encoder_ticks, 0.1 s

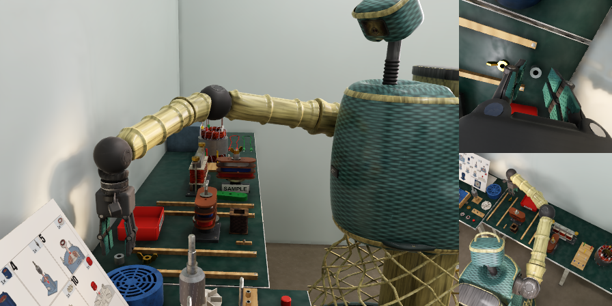R joints 101 -5 73 59 108 81 -21, 843 255 49, 0 0 -100, 99 -15 0, 44. Torso joints 470. Base. Camera 676 1158 534, -11 -96 -27, -99 11 2
3195,1992,2882,2715,3280,2971,1812,44,470,0,0,2048

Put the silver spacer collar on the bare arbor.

3191,1989,2881,2712,3279,2969,1812,37,470,0,0,2048
